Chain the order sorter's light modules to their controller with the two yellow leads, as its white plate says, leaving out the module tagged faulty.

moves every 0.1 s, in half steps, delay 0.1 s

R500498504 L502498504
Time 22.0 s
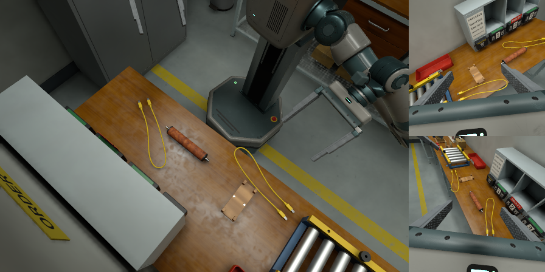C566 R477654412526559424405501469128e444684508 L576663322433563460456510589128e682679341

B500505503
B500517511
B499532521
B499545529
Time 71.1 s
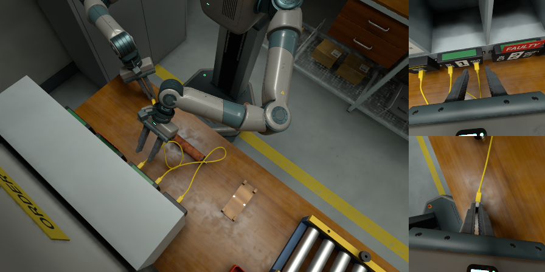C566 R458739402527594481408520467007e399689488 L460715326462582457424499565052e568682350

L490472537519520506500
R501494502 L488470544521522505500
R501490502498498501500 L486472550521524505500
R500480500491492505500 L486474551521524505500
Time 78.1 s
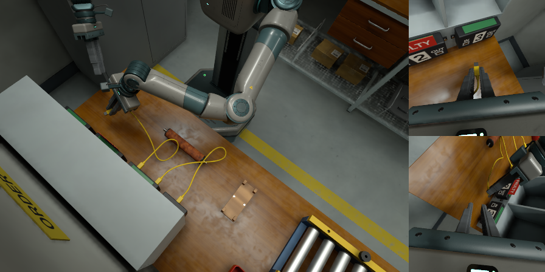C566 R412703405509578438488439421022e386671527 L421721373447585496449472581014e538686361

R443480554519516525500 L460516471466464493500
R446480551519518525500 L467516471466464493500
R456480543517516524500 L474512475468468494500
R467484533515514520500 L483510481473472497500
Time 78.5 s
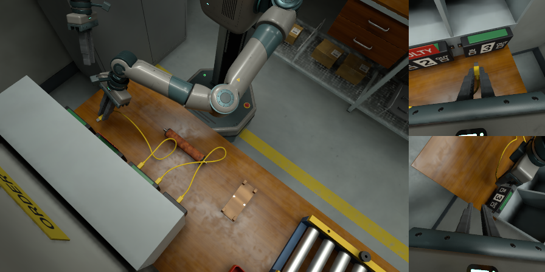C566 R402700414492584447488446417022e386665529 L414725368454584470432489573014e526683367

R482488521512512515500 L491504486480480498500
R491492512508508510500
hold
L502498499
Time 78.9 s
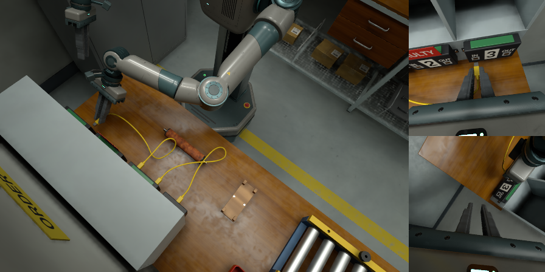C566 R397698418481586453487451414022e386661528 L411726366461580454423499564014e519683372

hold
hold
L497498499
L494500494500498500500
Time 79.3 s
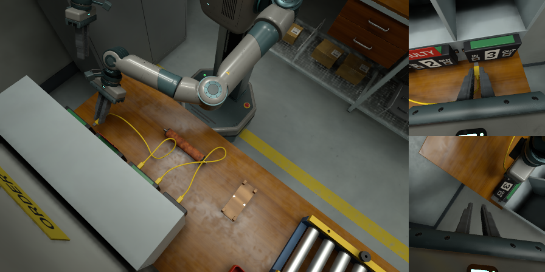C566 R397698418480587454487451414022e386661528 L411726365461580453423500564014e519683373

L492500490
L492498488
L491498486
L488496485
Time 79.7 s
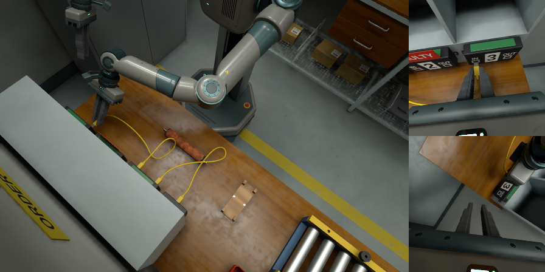C566 R397698418480587454487451414022e386661528 L409727364462580453422500563014e517682374

L488498483
L487496481
L485496480
L484496478
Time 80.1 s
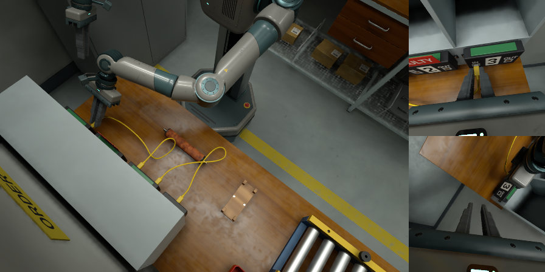C566 R397698419479586454487451414022e386661528 L408727362463581454422500563014e516681375

R501500497
hold
L498498494
L504498501
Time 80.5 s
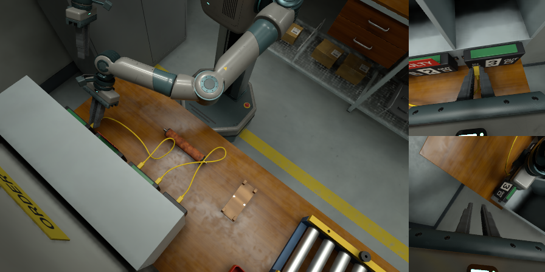C566 R397698419479586454487451414022e386661527 L407727361464581455422500563014e515681376

L506498504
hold
hold
hold
